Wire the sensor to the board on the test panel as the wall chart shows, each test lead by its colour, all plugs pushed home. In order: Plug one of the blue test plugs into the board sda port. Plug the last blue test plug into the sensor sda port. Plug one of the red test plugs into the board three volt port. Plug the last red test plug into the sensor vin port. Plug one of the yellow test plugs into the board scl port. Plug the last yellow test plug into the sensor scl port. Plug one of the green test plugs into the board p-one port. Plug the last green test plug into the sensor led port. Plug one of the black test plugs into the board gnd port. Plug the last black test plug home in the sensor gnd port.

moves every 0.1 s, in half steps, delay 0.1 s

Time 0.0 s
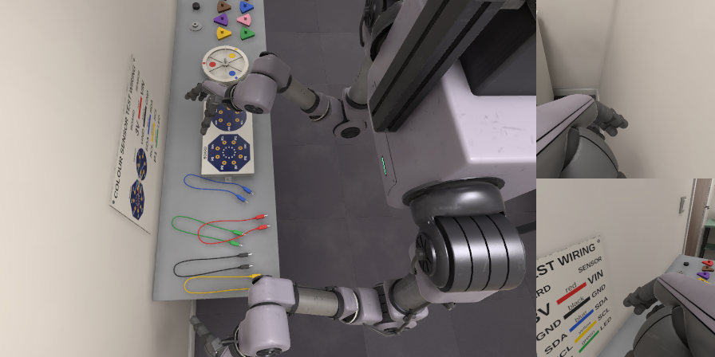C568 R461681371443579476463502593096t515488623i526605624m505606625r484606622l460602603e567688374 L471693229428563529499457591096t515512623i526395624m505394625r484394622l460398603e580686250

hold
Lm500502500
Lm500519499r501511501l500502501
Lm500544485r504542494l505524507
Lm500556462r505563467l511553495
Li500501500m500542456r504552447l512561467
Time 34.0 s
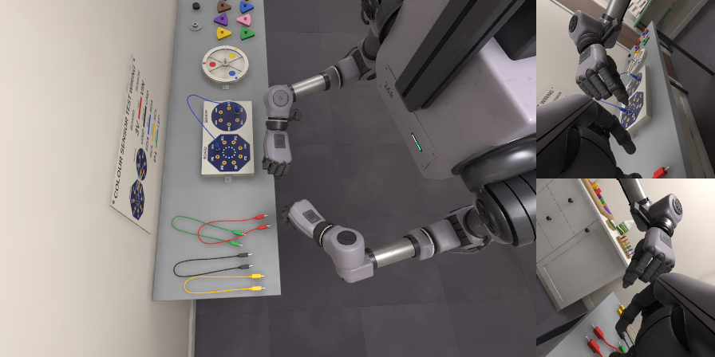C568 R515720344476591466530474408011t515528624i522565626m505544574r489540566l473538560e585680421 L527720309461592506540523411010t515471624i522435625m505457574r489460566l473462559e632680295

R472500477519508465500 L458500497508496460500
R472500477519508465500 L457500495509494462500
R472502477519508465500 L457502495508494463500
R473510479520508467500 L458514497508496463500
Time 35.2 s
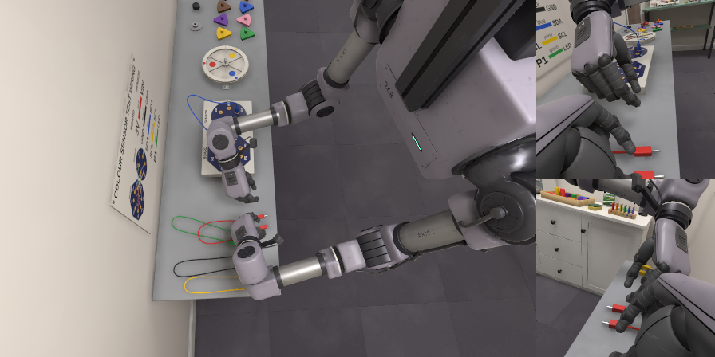C568 R500735333543590505504504400011t515528624i522565626m505544574r489540566l473538560e547686390 L505739307540589521557494418010t515471624i522435625m505457574r489460566l473462559e577685283

R475508482518508472500 L467510496506494471500
R480502486513506478500 L476502496504496479500
R488500491508504486500 L487500498502498487500
L498502501
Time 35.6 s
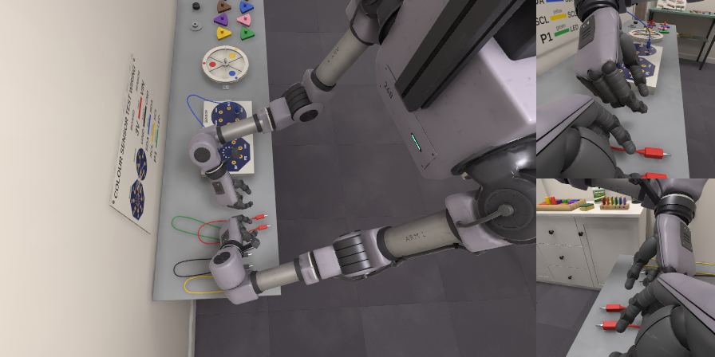C568 R496736329559580512501514401011t515528624i522565626m505544574r489540566l473538560e534682383 L499741306555580525558485420010t515471624i522435625m505457574r489460566l473462559e561679278

hold
hold
hold
hold
hold
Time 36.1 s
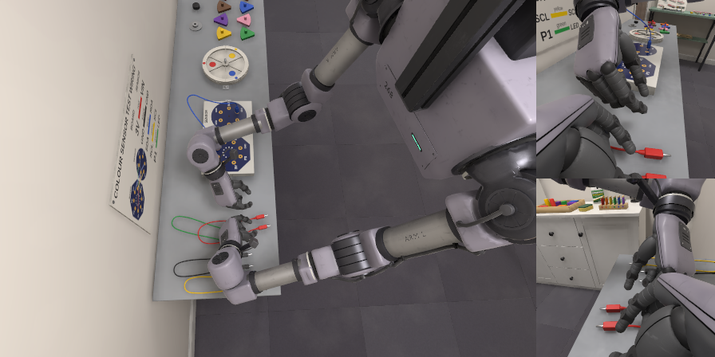C568 R496736329560579512500515401011t515528624i522565626m505544574r489540566l473538560e533681383 L499741307556579525558485420010t515471624i522435625m505457574r489460566l473462559e559679278

hold
R498502501
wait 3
L512510504
L522518510
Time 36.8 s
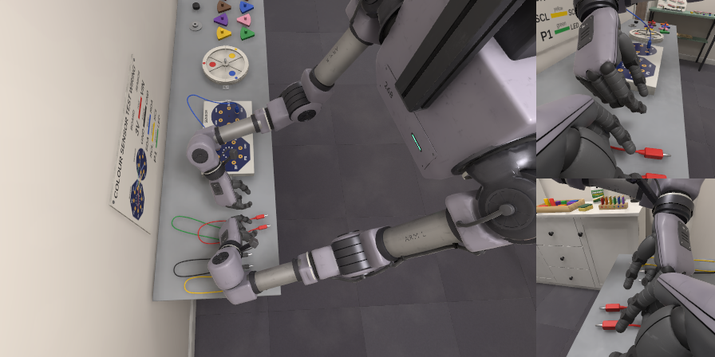C568 R496736330560579512500515401011t515528624i522565626m505544574r489540566l473538560e533681383 L499741307556579525558485420010t515471624i522435625m505457574r489460566l473462559e559679278

L533528513
L533532513
L523532507
L514526503
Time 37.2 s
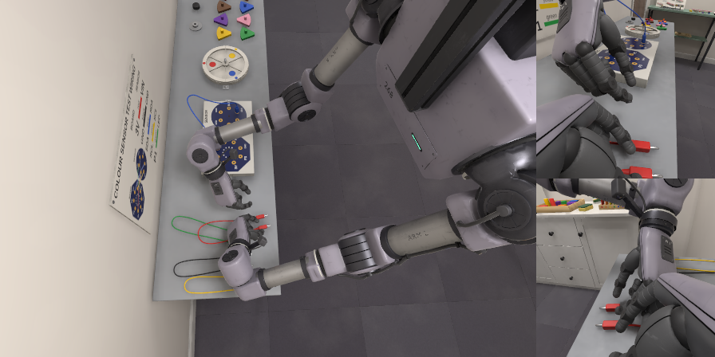C568 R496736330560579512500515401011t515528624i522565626m505544574r489540566l473538560e533681383 L505747309556579525558485420010t515471624i522435625m505457574r489460566l473462559e564681280

L503518501
L500512500
hold
L504508500501500497500
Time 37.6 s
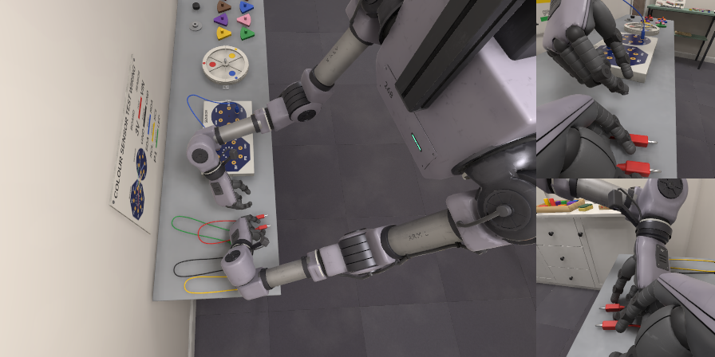C568 R496736330560579512500515401011t515528624i522565626m505544574r489540566l473538560e533681383 L506750309555579525558485420010t515471624i522435625m505457574r489460566l473463559e565681280

hold
L504506500l500499501
Lt500499500i500501500
R500502500 Lt500495500i499504500
R500506500 Ll500500501
R500508500 Li499505500
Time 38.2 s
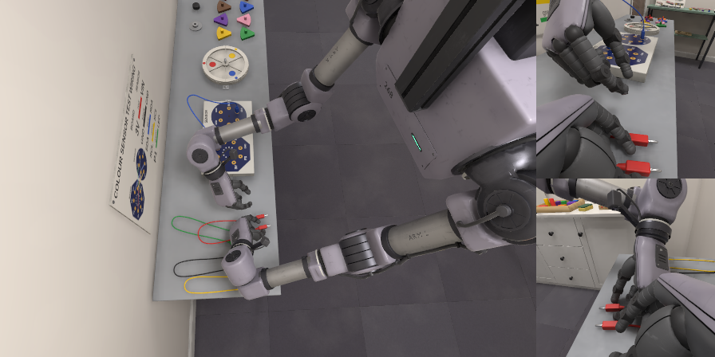C568 R496736329560579512500515401011t515528624i522565626m505544574r489540566l473538560e533681383 L506750309555580525558486420008t515470624i522436625m505457574r489460566l473463559e565681280

R500508500 L503504501t500496500i499505500
R500508500 Lt500496500i499505500
R500508500 Lt500496500i499505500
R501508502 Lt501497499i500504499
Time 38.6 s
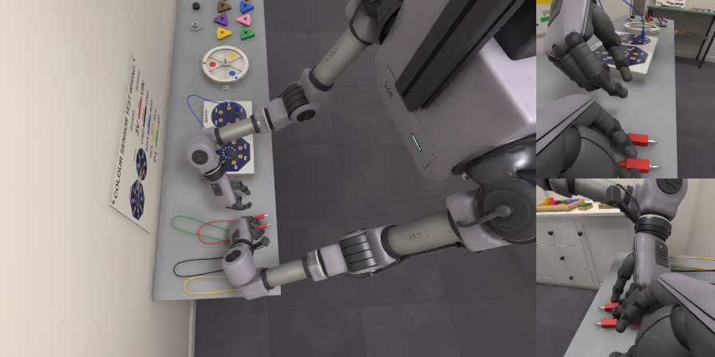C568 R496738329560579512500515401011t515528624i522565626m505544574r489540566l473538560e532681383 L506750309555580525558486420001t515466624i521442626m505457574r489460566l473463559e565681280

R501506502 L504502500t501492497i499509496m500500498r500500498l500499499
R501504502 L504498500t502486494i499515493m500500497r500500497l500500497
R502502499 L503494498t502485494m500500497
L499484491t502487496i499512495m500500497r500500497l500500498
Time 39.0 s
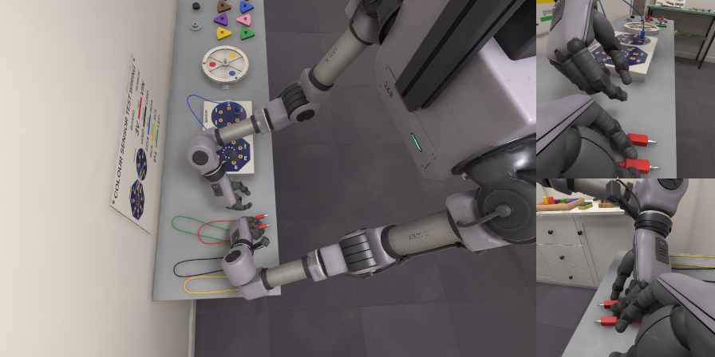C568 R496739330560579512500515401011t515528624i522565626m505544574r489540566l473538560e532681383 L506750309555579525558485420000t514465624i521444625m505457572r489460564l473462558e565681280

R501500495 L496476479t502492498i499507497m500500497r500500497l500500498
R500502481 L493474453t503494499i500506498m500500497l500500498
R503504466500498500500 L492478432m500500497r500500497l500500498
R503504447500496500500 L491482431m500500497l500499498
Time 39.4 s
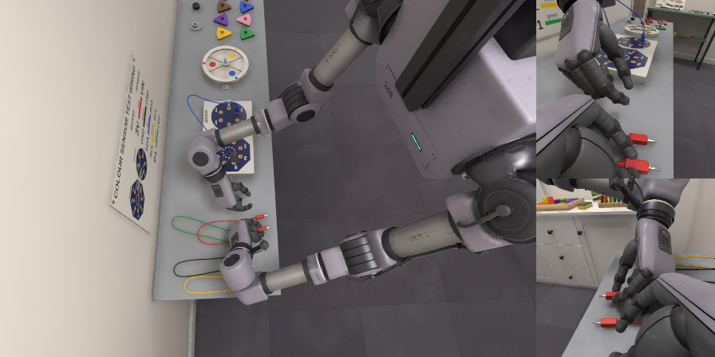C568 R496740328560579512500515401011t515528624i522565626m505544574r489540566l473538560e532681382 L506746305556579526558485420000t514465624i521443625m505457569r489460561l473463555e565681277

R502504438500494500500 L494486448m500500497r500499498
R502504450 L497492472
R504504467501498502500
R502502485 L500500500m500499499r500499499l500499499
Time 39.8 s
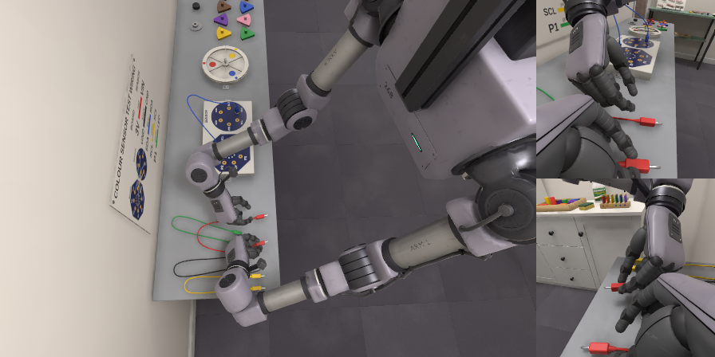C568 R496741317560579514504515401011t515528624i522565626m505544574r489540566l473538560e528678374 L504743293556579526558485420000t515465624i521443625m505457565r488459558l473462553e564680270

hold
R498500501500500500500
hold
hold
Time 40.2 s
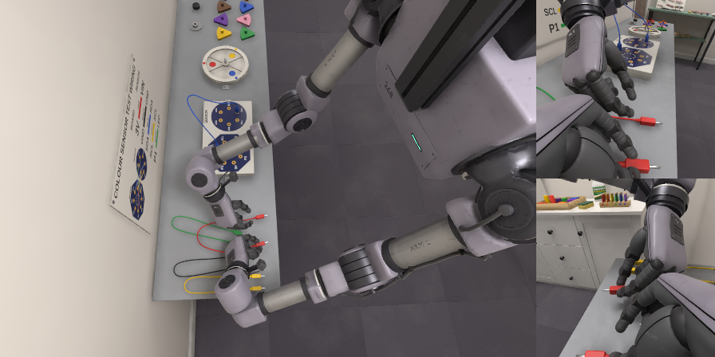C568 R497741315560579515504516401011t515528624i522565626m505544574r489540566l473538560e528677372 L504742293556579526558485420000t515465624i521443625m505456564r488458557l473461552e563679270

R511510503500502500500
R523520507500506500500
R533530513499508498500
R534532514499508498500
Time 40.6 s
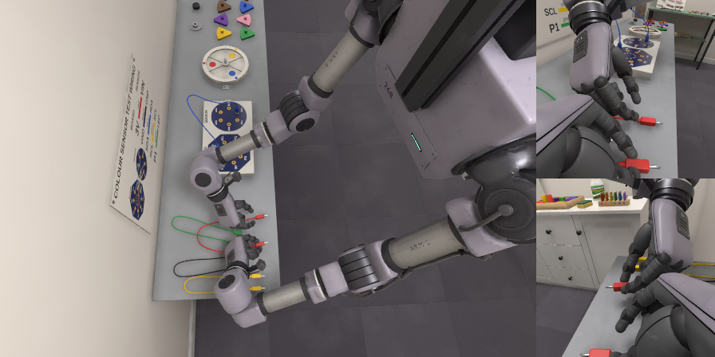C568 R500743316560579513501515401011t515528624i522565626m505544574r489540566l473538560e530679373 L504742293556579526558485420000t515465624i521443625m505456564r488458557l473461552e563679270

R524530509
R512526504
R505518501
R500512500
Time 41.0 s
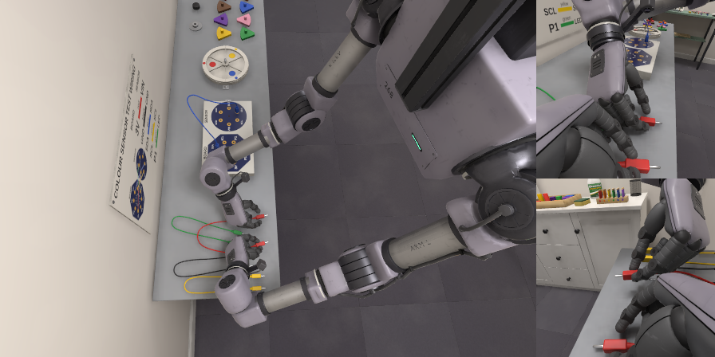C568 R504749318561578511499515401011t515528624i522565626m505544574r489540566l473538560e535681375 L504743293556579526558485420000t515465624i521443625m505456564r488458557l473461552e563679270

hold
R500502500
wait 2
Rt500503500i500497500 L500498500
Rt500505500i500496500 L500494500
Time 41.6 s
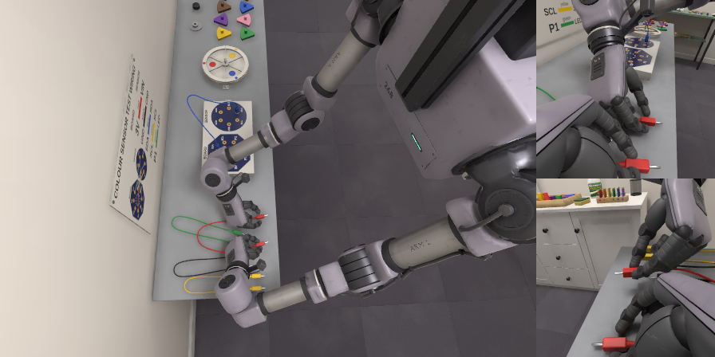C568 R504750318561578511499515401011t515528624i522564625m505544574r489540566l473538560e534681375 L504743293556579526558485420000t515465624i521443625m505456564r488458557l473461552e563679270

Ri500496500 L500492500
Rt500505500i500495500 L501492502
Rt500504500i500495500 L501492502
Rt500504500i500495500 L500492500
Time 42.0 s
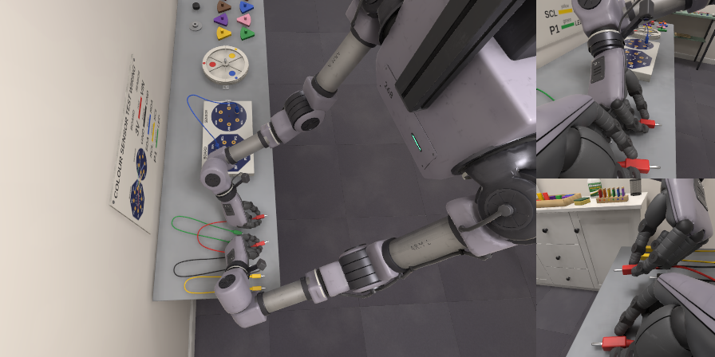C568 R504750318561578511499515401003t515534624i522560626m505544574r489540566l473538560e534681375 L504741293556579526558485420000t515465624i521443625m505456564r488458557l473461552e564680270

Rt500505500 L500490500
R502500499t500505498i499494498r500500499l500500499 L500488500
R502494499t501511496i499489495m500500497r500500497l500500497 L503476501
R502484499t501516494i499484493 L503458501499502503500
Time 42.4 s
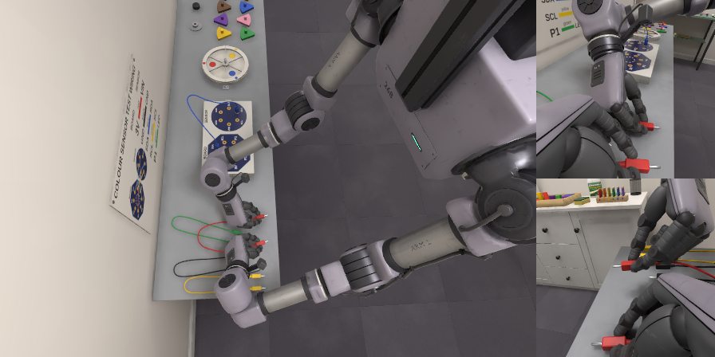C568 R504750318561578511499515401001t515535625i521557626m505544574r489540566l473538559e534681375 L504739294556579526558485420000t515465624i521443625m505456564r488458557l473461552e565680270

R500468500t501511496i499490496m500500497r500500497 L505432501496502512500
R501452502499500503500t502506498i500495498m500500497r500500497l500500498 L509414504495502522500t502492498l500499500
R500432504496500509500m500500497l500500498 L518410506493504530500t502490497i499509497l500499499
R502416508494498518500t503507498i499493498m500500497r500500497l500500498 L521418508491504536500t502489496i499511496m500499499r500499499
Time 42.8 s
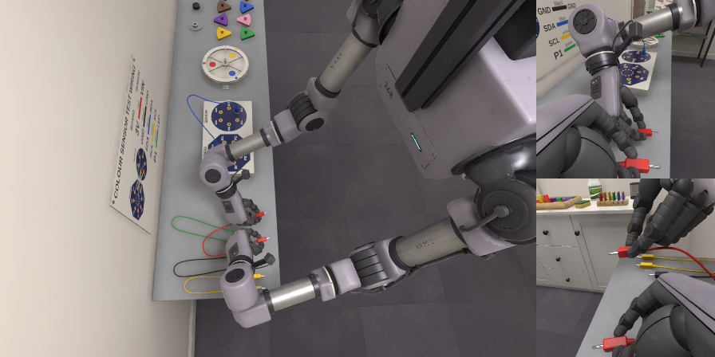C568 R504743318560580511499515401000t514536624i521557625m505544570r489540562l473538556e538682376 L505724294547585522558489419000t515464624i521443625m505456564r488458557l472460552e571683272

R503404512491496527500t503509498i499491497m500500497r500500497l500500498 L522442510490504537500t503488496i499513495
R505402516487496533500t503510497i499490496m500500497l500501498 L522466510491506538500t503487495i499514494
R506406517485496537500t503512496i499488495m500500497r500501497l500501498 L523486507491506538500t503485495i499515494
R506418517485496537500t503514495i499487494m500500497l500501498 L523496507491506538500t503490497i499511496m500500499
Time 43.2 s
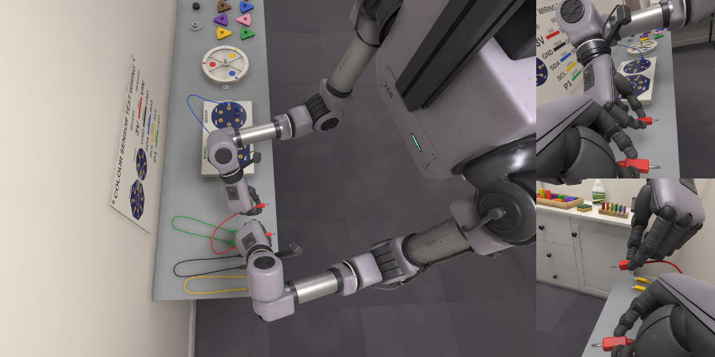C568 R504723320541591505498507400000t514536624i521557625m505544566r489540558l473538553e549686378 L509714295523596514557499418000t514464624i521443625m505455563r488457556l472460551e583686275

R506448517487494536500t503515495i499486494l500501498 L521500508491504538500t503492498i499509497r500500499
R505470516487494536500m500501498r500501499 L521500508491504538500t503494499i499507498
R506490517487494536500r500502499l500501499 L524500509491504538500m500501501r500500501
R505498516485496537500t503510497i499490497 L523500507491504538500t502493498
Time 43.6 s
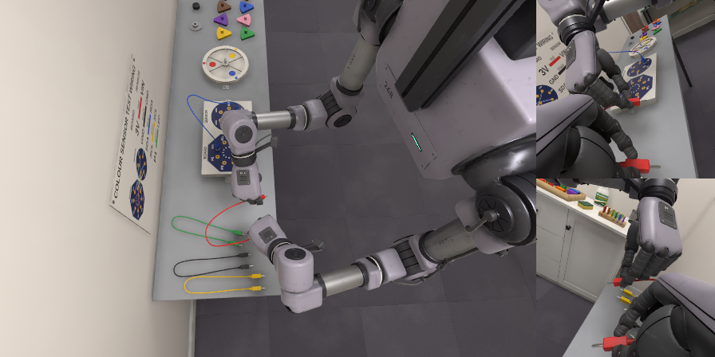C568 R504714323516599497501497400000t514536624i521557625m505545563r488542556l472539551e559687383 L512714296496600507553508416001t515465624i521443626m505455562r488457555l472460551e598688278

R506500517486496539500t503506498i499494498 L523502507489504540500r500501501l500500501
R506500517485496537500 L523504507489504540500m500500501
R505502516485496537500m500500501 L521502508489504540500t501491497i499508497
R503502517486496539500i499493497r500499501 L521502508491504538500t501493498i499507497
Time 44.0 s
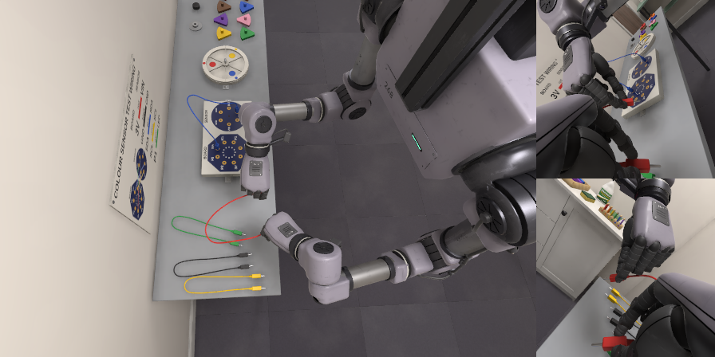C568 R504714326489599487506487401001t515535624i521557625m505545563r488543556l472540551e571688390 L516714298469595500547516413000t515465624i521443626m505456564r488458557l472460552e615686281

R506502517488496538500 L521504508491504538500t502491498i499508497l500500499
R506502517486496539500i499494498l500500501 L521506508490506541500t503490497i499510496m500500499r500499500
R506504517486496539500t502508498i499492498 L521504508490506541500t503488496i499511495r500499499
R503504517486496539500t502510497i499491497 L520504506489504540500t503487496i499513495
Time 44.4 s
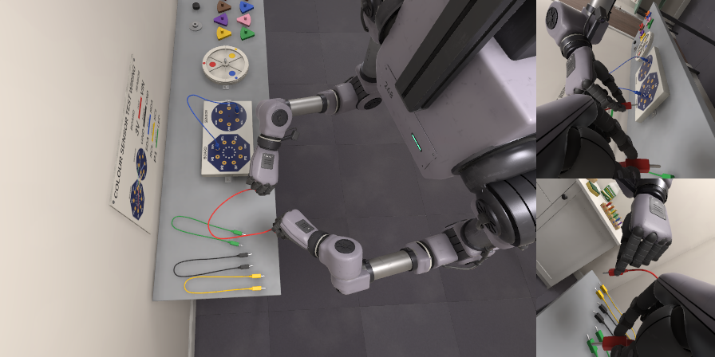C568 R504714330464591477513481403001t515535624i521557625m505545564r488542557l472540551e583686398 L519714299443582496539522411000t515464624i521443625m505456564r488457557l472460551e630682286

R503504517486496539500t502511497i499489496m500500499l500500499 L519504507490502537500t503486495i499514494
R503506517486496539500t502513496i499487495r500501499 L518504506490502534500t503485495i499515494
R505506516485496537500t503514495i499486494 L512504504492502526500t503487496i499513495m500499499
R504504514486496534500t503515495i499485494 L507504500493502516500t502493497i499508497
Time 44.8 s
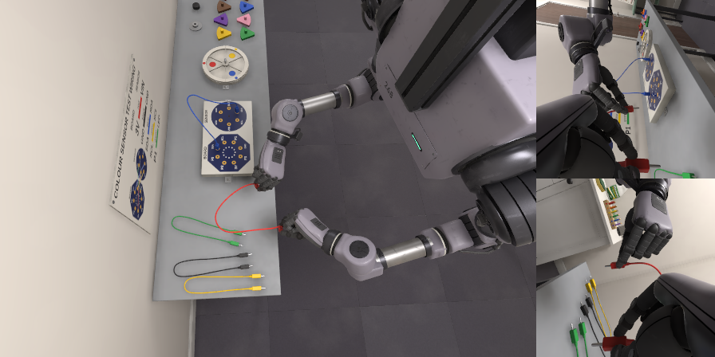C568 R504714333443575467522476406000t515536624i521557625m505545563r488543556l472540551e593682404 L522714300425566493531525408000t515464624i521443625m505456563r488457556l472460551e639677295

R502504511491498527500 Lt502494498i499507498
R500504507495500519500t503512496i499488495 L500500500499500503500m500501501r500500501
Rt503510497i499489496
Rt503506499i499494498 Lm500501502r500501501l500500501
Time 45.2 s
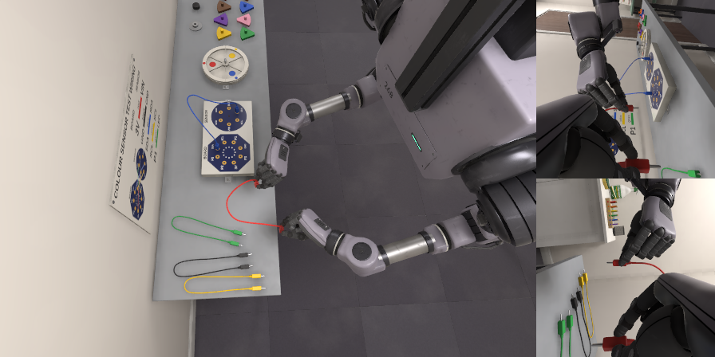C568 R504714335431562462528474407000t514536624i521557625m505545563r488543556l472540551e599680405 L523714300421561492529525408001t515465624i521443626m505455563r488457556l472460551e641675297

Rm500500501r500500501
Rr500499501l500500501
Rt502507498
hold
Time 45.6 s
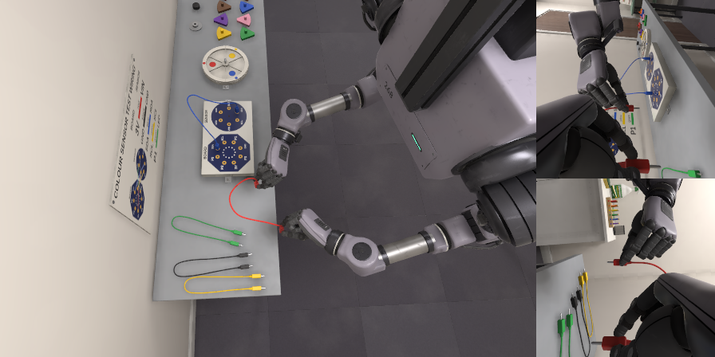C568 R504714335431562462528475407001t516535625i521557626m505545563r488543556l472540551e600679405 L523714300421561492529525408000t515465624i521443626m505456564r488458557l472460552e641675298

L499500503
hold
hold
L500498500
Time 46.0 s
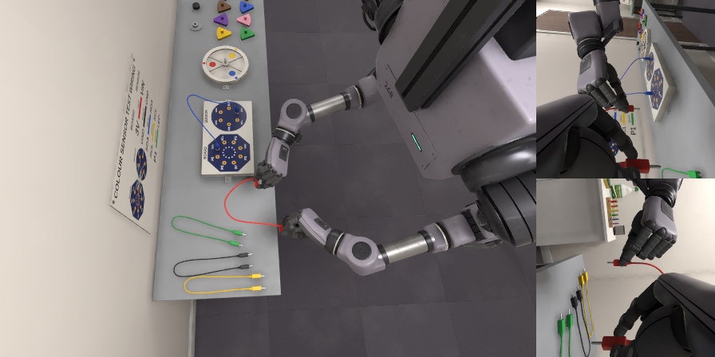C568 R504714335431562462528475407001t516535624i521557626m505545564r488542557l472540552e600679405 L523714301421561492529525408000t515465624i521443626m505456564r488458557l472460552e641675298

hold
L500500500
hold
hold
hold
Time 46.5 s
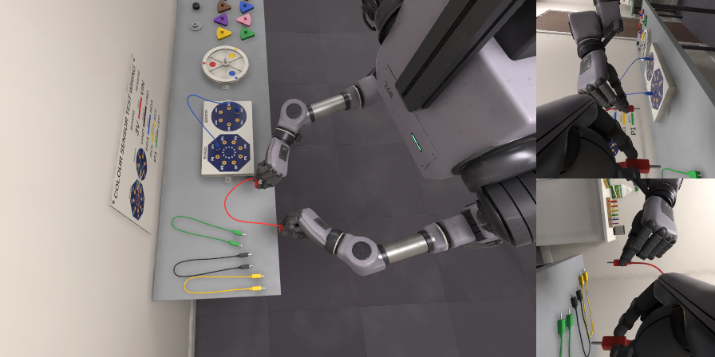C568 R504714335431562462528475407001t516535624i521557626m505545564r488542557l472540552e600680405 L523714301422561492529525408000t515465624i521443626m505456564r488458557l472460552e641675298

hold
B501498496
B504493485
B507485469
B510478454
B513471441
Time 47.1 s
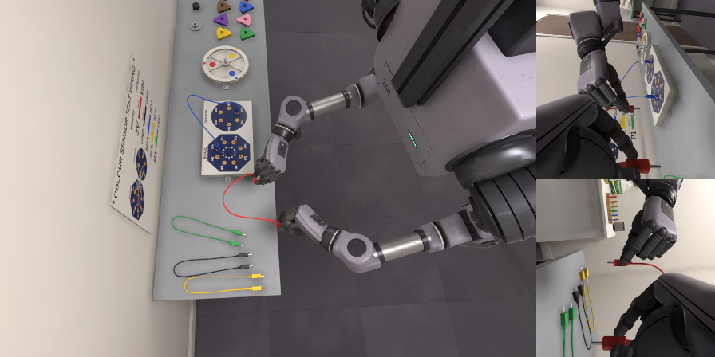C568 R502714340430562465524474406001t516535624i521557626m505545564r488542557l472540552e600679406 L519714305421561495525525407000t515465624i521443626m505456564r488458557l472460552e637675298

B514467432
B515464426
B515464425
R501500502 B515467429
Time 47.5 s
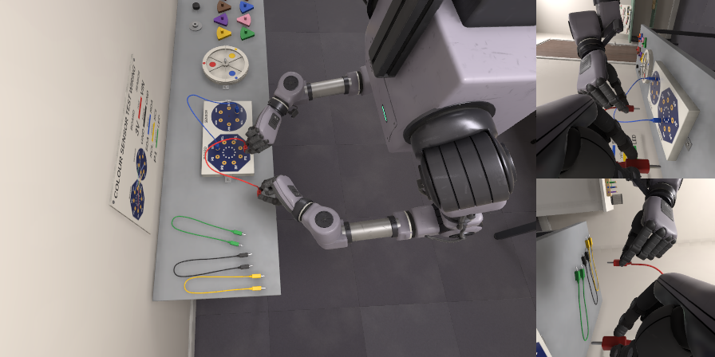C568 R494714368424562479506474404001t516535624i521557626m505545564r488542557l472540552e604680415 L505714330422561510507525403000t515465624i521443626m505456564r488458557l472460552e619675302

B513470435
B511475448
B508482463
B505490478
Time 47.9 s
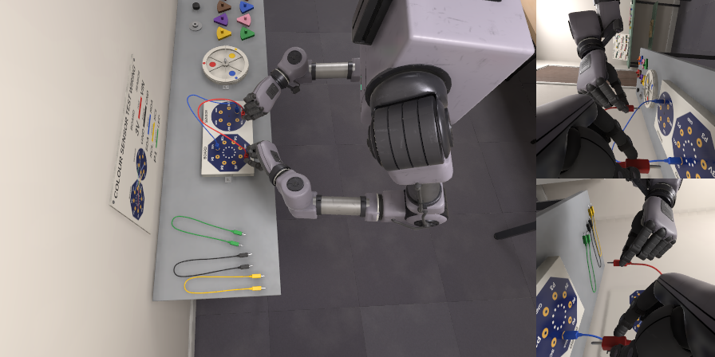C568 R492714396422562493489475404001t516535624i521557626m505545564r488542557l472540552e608680422 L496714358425561524490525404000t515465624i521443626m505456564r488458557l472460552e603675308

hold
hold
hold
hold
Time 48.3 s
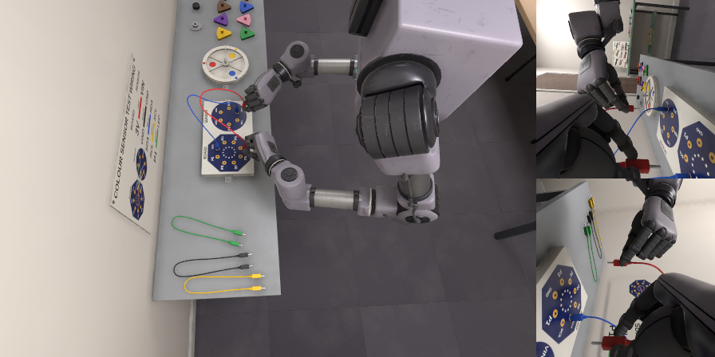C568 R493714402422562496485474405001t516535624i521557626m505545564r488542557l472540552e610680423 L495714363426561527486525404000t515465624i521443626m505456564r488458557l472460552e600675309

hold
hold
Rt500507498m500500501r500500501
R496504500 L496504500
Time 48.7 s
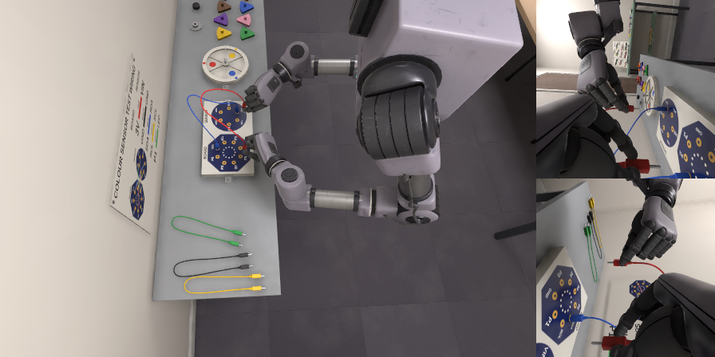C568 R493714402422562496485475405001t516535624i521557626m505545564r488542557l472540552e610679423 L495714363426561527486525404000t515465624i521443626m505456564r488458557l472460552e600675309

R488514503 L489516502
R473530505 L477534505
R453548507 L463554508
R442560509 L457566510
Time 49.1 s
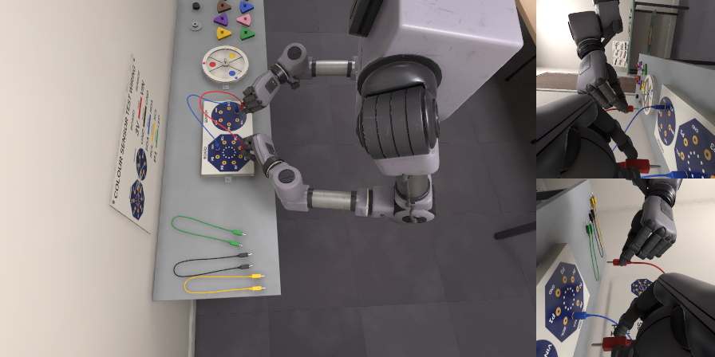C568 R490717402422562496485475405001t514536624i521557626m505545564r488542558l472540552e607681423 L493718363426561527486525404000t515465624i521443626m505456564r488458557l472460552e597677310

R442564509501498502500t503507497m500500499r500500499 L460568508
R458558507t503509497i499491497 L473558505t502491497i499509496m500499499l500500499
R479548504t503511497i499490496l500500499 L488544503499498498500t502489497i499511496r500499499
R492538502t502512496i499488495m500500499r500501499 L498532501t502493498i499507497
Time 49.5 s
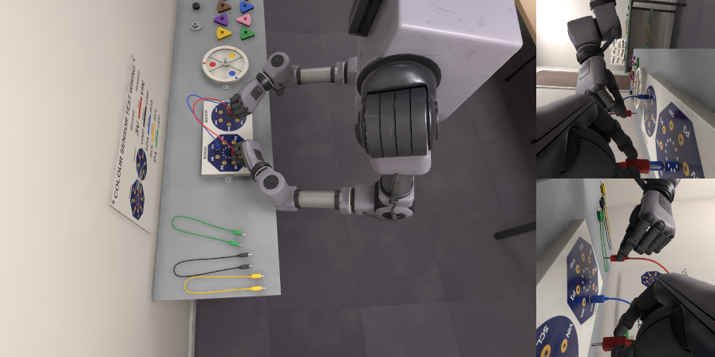C568 R479729404421561495486475404000t515536624i521557626m505545564r488542557l472540552e594685423 L485731365426561527486526404000t515465624i521443626m505456564r488458557l472460552e588682314

R498526501t502510497i499490496 L503520501
R500514500t502507498i499493497 L502510499
hold
hold
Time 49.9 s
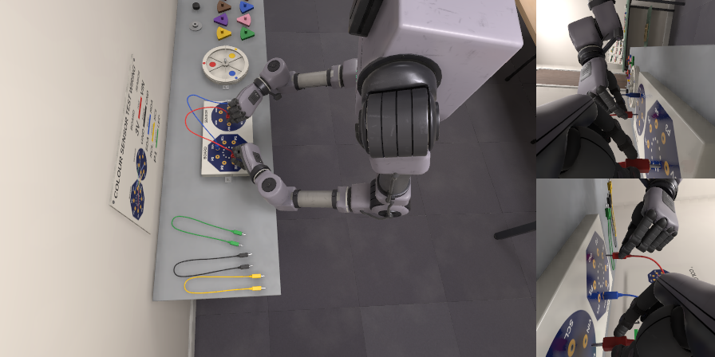C568 R478735404421561495486475404000t514536624i521557625m505545563r488543556l472540551e591686423 L485735365426562527487525404001t515465624i521443625m505455563r488457556l472460551e586682315

Rl500500501
hold
hold
hold
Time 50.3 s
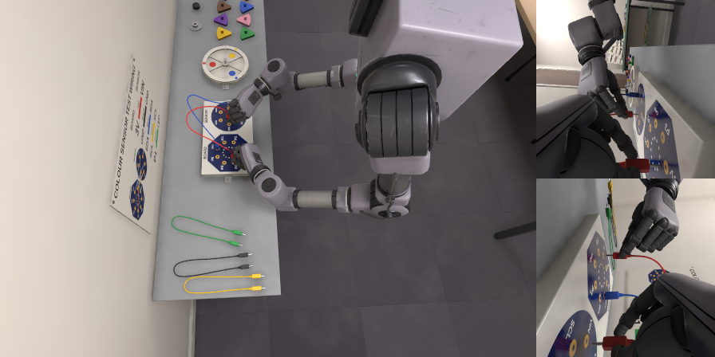C568 R478736404421561496486475404000t515536624i521557625m505545563r488543556l472540551e591686423 L484735365426562527487525404001t515465624i521443625m505455563r488457556l472460551e586682315

R501500497 L501500497
hold
hold
R500498500
